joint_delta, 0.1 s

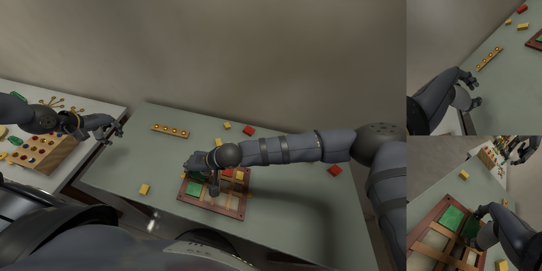R joints 80 11 -114 107 -127 37 -158, 360 109 49, 10 -4 -99, 1 100 -4, 50, tips 15 14 124, 24 79 125, 6 79 125, -10 42 56, -22 42 51. L joints -7 130 -45 128 117 10 -9, 358 438 164, 0 0 -100, -99 17 0, 25, tips 15 -27 125, 24 -67 125, 6 -67 125, -10 -40 66, -21 -39 60. Torso joints 781. Base. Camera 121 21 634, 58 17 -80, 28 -96 0

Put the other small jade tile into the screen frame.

R494496500498487506506485t504545485i498476494m499477493r500500500l500500500 Lt500500500i500499500m500500500r500500500l500500500 B500500500
